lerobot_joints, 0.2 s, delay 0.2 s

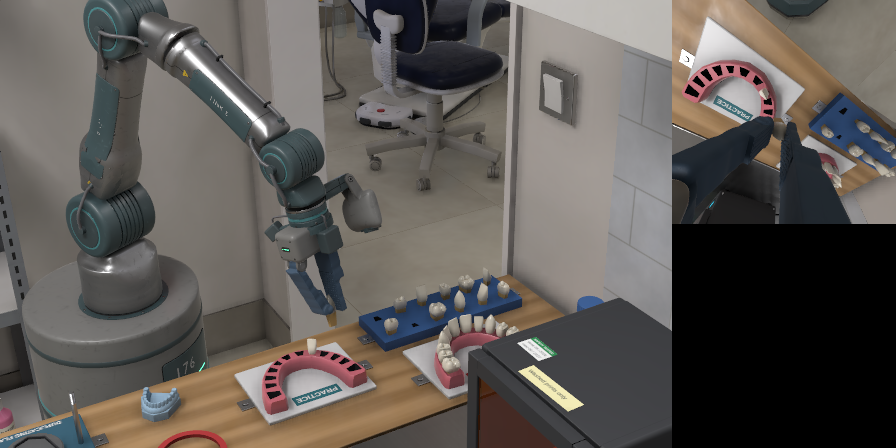R joints 13 12 109 4 45 3, 543 -108 103, 24 -1 -97, 32 95 7, 15. Torso joints 109. Camera 1175 -1347 958, -40 80 -46, 90 43 -4
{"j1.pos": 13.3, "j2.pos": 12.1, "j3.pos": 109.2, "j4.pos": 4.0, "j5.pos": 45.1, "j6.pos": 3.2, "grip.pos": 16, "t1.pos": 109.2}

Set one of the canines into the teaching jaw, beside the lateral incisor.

{"j1.pos": 17.0, "j2.pos": 21.0, "j3.pos": 99.8, "j4.pos": 6.7, "j5.pos": 60.5, "j6.pos": -23.0, "grip.pos": 0, "t1.pos": 109.1}
